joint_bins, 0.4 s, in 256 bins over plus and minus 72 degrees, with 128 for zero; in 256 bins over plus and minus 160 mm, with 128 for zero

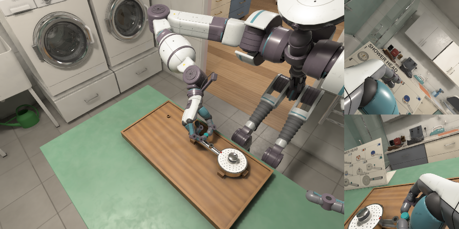R joints 140 67 -114 140 35 -34 124, 603 -62 77, 5 76 -64, 100 -4 3, 4, tips 24 39 133, 27 72 135, 9 56 78. L joints 65 32 14 122 56 -69 75, 758 310 276, 49 -85 -19, -87 -49 -7, 119, tips 21 13 152, 30 -130 154, 6 -130 154. Torso joints 288. Camera 1011 208 701, -46 -52 -71, -72 69 -5

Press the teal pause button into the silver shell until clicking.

126 126 129 128 126 127 130 0 128 128 128 128 128 128 128 128 128 128 128 128 128 128 128 128 255 128 128 128 128 128 128 128 128 128 128
